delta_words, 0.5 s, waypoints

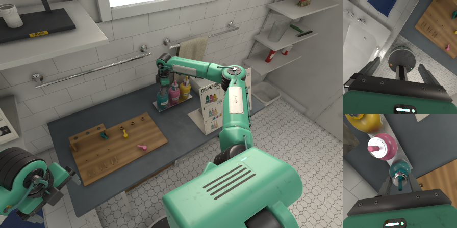R 13 809 840, 0 100 0, 22 0 -98, 47. L -269 585 145, 0 100 0, 54 0 84, 110. Base. Camera 957, 6 78 63, 100 -8 0

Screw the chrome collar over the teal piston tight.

R right 0 ccw 2 close 13 L right 0 B500500500
